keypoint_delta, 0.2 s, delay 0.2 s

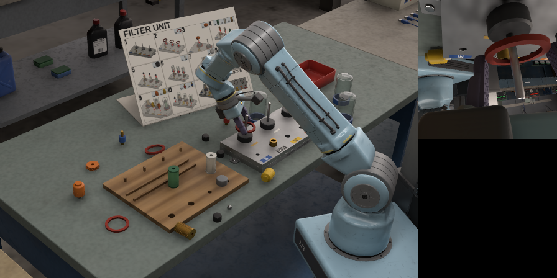R 136 988 1572, 48 87 -11, 21 0 98, 58. Base. Camera 1918, 2 55 84, 100 -4 0

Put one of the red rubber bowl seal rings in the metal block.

R500518497502501510497501491 B500500500
